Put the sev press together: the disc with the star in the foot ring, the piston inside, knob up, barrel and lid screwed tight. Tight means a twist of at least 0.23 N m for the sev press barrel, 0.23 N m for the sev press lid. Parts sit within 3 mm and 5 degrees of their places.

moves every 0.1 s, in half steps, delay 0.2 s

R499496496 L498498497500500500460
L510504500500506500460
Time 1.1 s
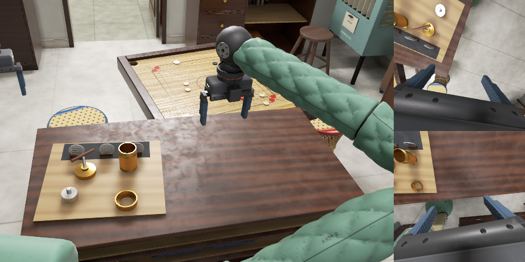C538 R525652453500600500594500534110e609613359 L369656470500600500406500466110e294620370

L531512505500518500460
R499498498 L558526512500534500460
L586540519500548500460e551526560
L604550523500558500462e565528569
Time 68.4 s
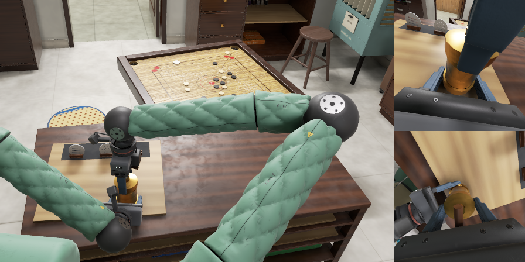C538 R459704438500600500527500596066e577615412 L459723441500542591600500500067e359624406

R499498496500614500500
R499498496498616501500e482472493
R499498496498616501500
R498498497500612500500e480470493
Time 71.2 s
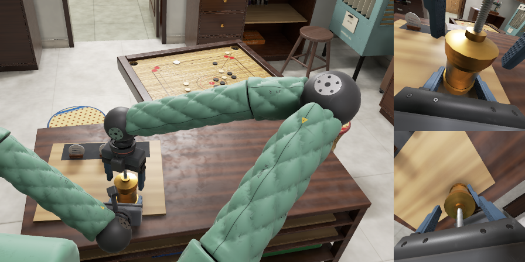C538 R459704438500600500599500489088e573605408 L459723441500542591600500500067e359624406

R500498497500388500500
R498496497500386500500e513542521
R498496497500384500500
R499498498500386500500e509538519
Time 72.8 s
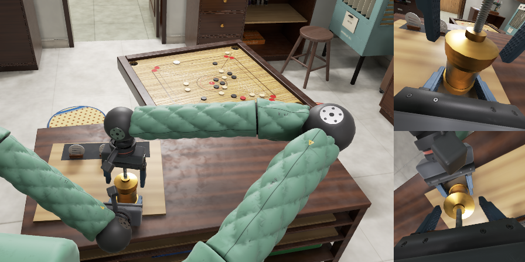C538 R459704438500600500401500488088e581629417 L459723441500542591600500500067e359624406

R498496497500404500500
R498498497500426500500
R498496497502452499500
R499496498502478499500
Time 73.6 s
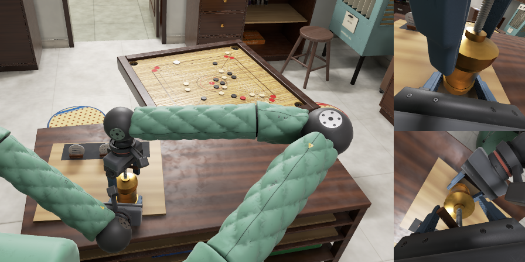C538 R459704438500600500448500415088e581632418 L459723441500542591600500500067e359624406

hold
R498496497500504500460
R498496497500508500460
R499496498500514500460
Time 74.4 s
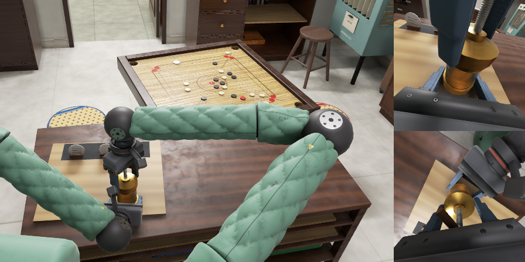C538 R459704438500600500434500425067e581631418 L459723441500543591600500500067e359624405

R499498498500610500500e497492500
R499498496500612500500
R499498496500610500500e496490498
R498498497500610500500
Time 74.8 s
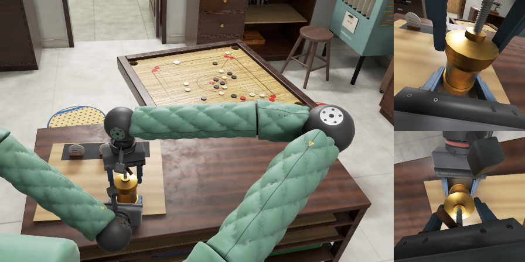C538 R459704438500600500400500492068e581628416 L459723441500543590600500500067e359624406

R498498497500608500500e494488499
R498498497500612500500
R498498497500610500500e493484498
R498498497500610500500
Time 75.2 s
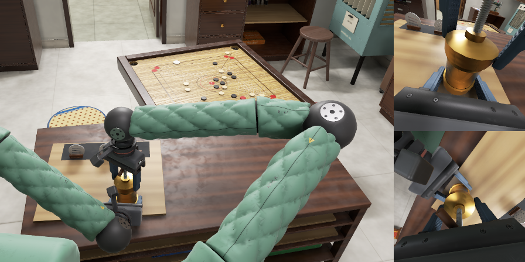C538 R459704438500600500426500567068e580623415 L459723441500543591600500500067e359624406

R498498497500608500500e493484498
R498498497500610500500
R499498498500612500500e490480497
R498498497500612500500
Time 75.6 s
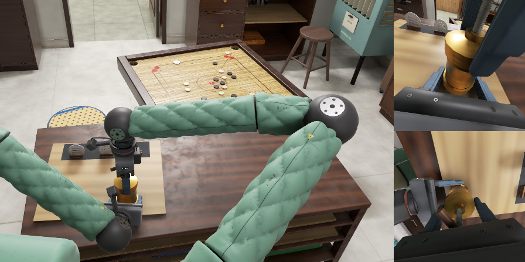C538 R459704438500600500500500600068e578618413 L459723441500543591600500500067e359624406

R498498497500614500500e488476494
R498498497500614500500
R499498498500614500500e485472493
R499498498500600500500
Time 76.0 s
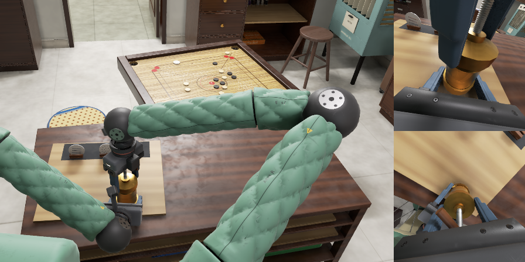C538 R459704438500600500575500567068e576611411 L459723441500543591600500500067e359624405

R499498498500570500500
R499498498500540500500
hold
R499496496500506500500
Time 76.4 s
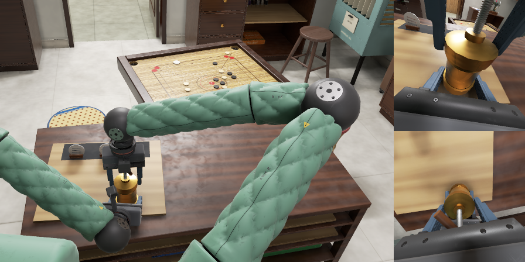C538 R459705438500600500599500511067e573606409 L459723441502543590600500498067e358624405

hold
hold
R498496497500516500500e498506507
R498496497500530500500
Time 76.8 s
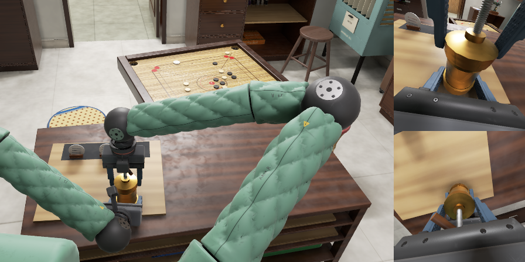C538 R459705438500600500600500506067e573606409 L459723441501543590600500499067e359624405

R499496498500538500500
R498496497501538502500
R498496497501526502500
R499496498500512500500
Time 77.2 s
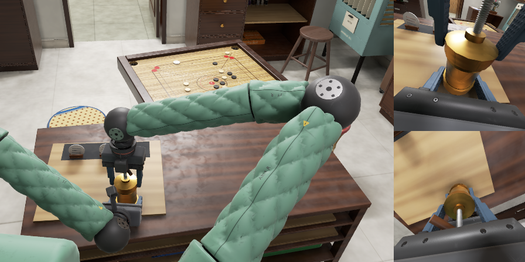C538 R459704438500600500599500488068e572604408 L459723441502543590600500497067e358624405

hold
hold
R499496498500504500521 L499496498500496500523
hold
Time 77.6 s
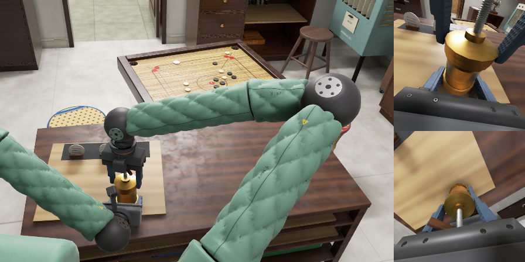C538 R459704438500600500598500481068e572603408 L459723441501543590600500498067e358624405

hold
hold
R498494497 L498496494
R498474497 L497490482
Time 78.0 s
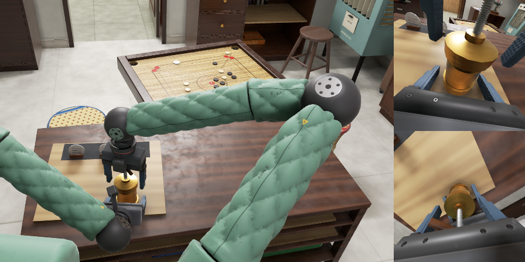C538 R459704438500600500598500479089e572603408 L459723441500543590600500500090e359624405

R499450496 L498484470
R499422496e514492482 L499476451
R500404497e514490478 L500470438
R499394498e510484476 L499468434
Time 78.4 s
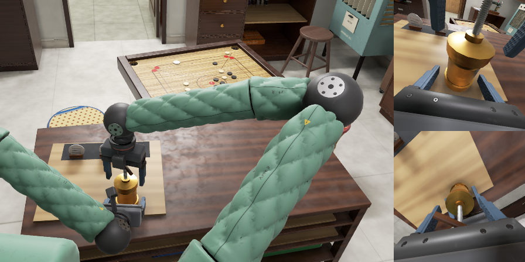C538 R459698438500600500598500479089e574601404 L459721437500543590600500500090e359622405

R498398497e505482476 L499470437
R498418497e501486484 L498476450
R499442498 L499482464
R499468498 L499490481
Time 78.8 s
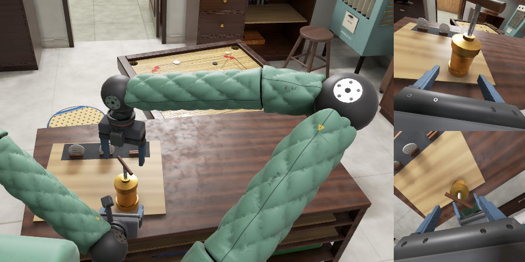C538 R459676438500600500598500479089e576597398 L459715423500543590600500500090e361618403

hold
hold
hold
hold
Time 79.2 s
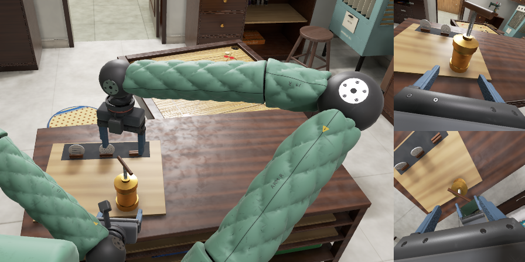C538 R459671438500600500598500479089e576596397 L459713420500543590600500500090e361618403

R498496497
hold
hold
hold
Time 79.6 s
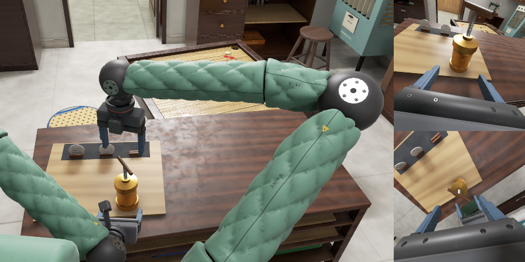C538 R459671438500600500598500479089e576596396 L459713420500543590600500500090e361618403

hold
hold
hold
hold
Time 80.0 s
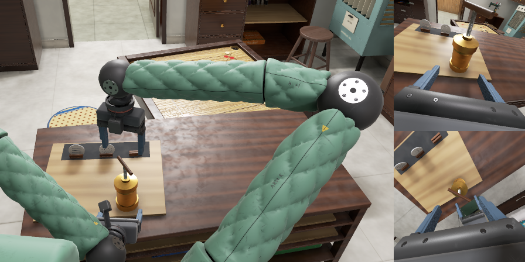C538 R459671438500600500598500479089e576596396 L459713420500543590600500500090e361618403

done
